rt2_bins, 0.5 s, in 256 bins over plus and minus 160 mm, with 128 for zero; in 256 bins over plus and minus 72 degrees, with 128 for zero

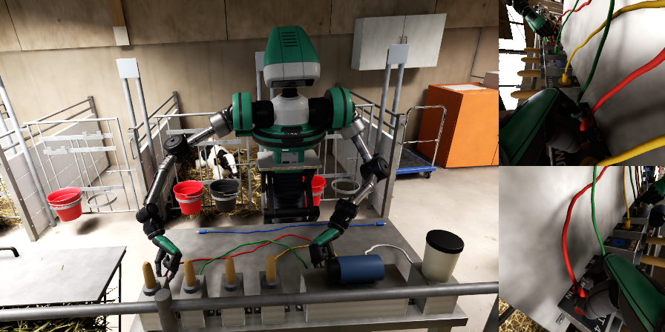R 531 -479 55, 67 -19 -72, -2 96 -28, 5, tips 16 33 124, 15 60 126, 7 46 62, -10 43 56, -22 42 51. L 531 42 54, 66 2 -75, -2 100 1, 5, tips 17 -32 125, 16 -59 126, 7 -45 62, -10 -43 56, -22 -42 51. Base. Camera 1268 -178 771, -91 -1 -41, 2 100 -5

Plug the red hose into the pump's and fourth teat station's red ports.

0 142 126 128 128 129 130 255 128 128 128 128 128 128 128 128 128 128 128 128 128 128 128 143 130 128 128 131 131 255 127 128 128 128 128 128 128 128 129 128 128 128 128 128 128 128 128 128
